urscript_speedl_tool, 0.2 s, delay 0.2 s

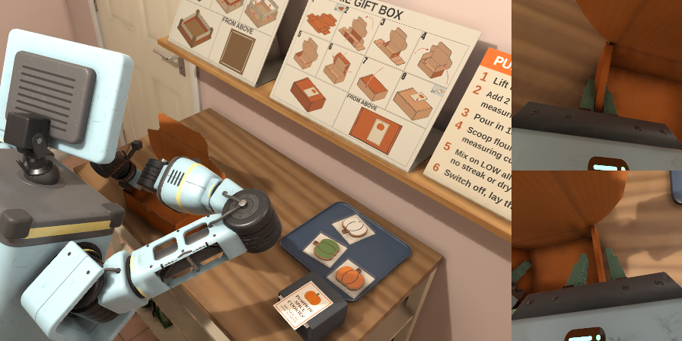R -165 856 907, 34 84 43, 77 2 -64, 33. L -324 930 1070, 39 81 44, 75 0 -66, 9. Base. Camera 1815, 0 63 78, 100 0 0

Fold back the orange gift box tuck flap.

speedl(in_tool([0.076, 0.054, -0.144, 0.16, -0.28, -1.56]), a=5) # right
rq_move(155) # right
speedl(in_tool([0.000, 0.000, 0.000, 0.00, 0.00, 0.00]), a=5) # left
rq_move(236) # left
set_base([0.000, 0.000, 0.00])
